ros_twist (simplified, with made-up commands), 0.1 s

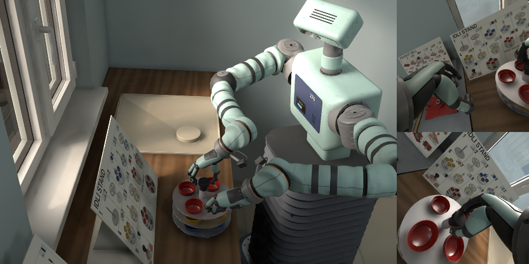R 504 147 170, 0 0 -100, 97 -22 0, 41, tips 13 12 104, 18 66 105, 4 66 105. L 515 330 232, 1 -35 -94, -100 1 -2, 26, tips 13 -13 91, 13 -66 92, 6 -37 63. Base. Camera 841 1094 1070, -25 -77 -58, -96 28 5

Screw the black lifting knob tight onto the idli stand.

right_twist: {linear: {x: -0.001, y: -0.003, z: -0.004}, angular: {x: -0.02, y: 0.00, z: 2.19}}
right_gripper: {position: 0.041}
right_thumb: {thumb_x: 0.000, thumb_y: 0.000, thumb_z: 0.000}
right_index: {index_x: 0.000, index_y: 0.000, index_z: 0.000}
right_middle: {middle_x: 0.000, middle_y: 0.000, middle_z: 0.000}
left_twist: {linear: {x: 0.000, y: 0.000, z: 0.000}, angular: {x: 0.00, y: 0.00, z: 0.00}}
left_gripper: {position: 0.026}
left_thumb: {thumb_x: 0.000, thumb_y: 0.000, thumb_z: 0.000}
left_index: {index_x: 0.000, index_y: 0.000, index_z: 0.000}
left_middle: {middle_x: 0.000, middle_y: 0.000, middle_z: 0.000}
cmd_vel: {linear: {x: 0.000, y: 0.000}, angular: {z: 0.00}}
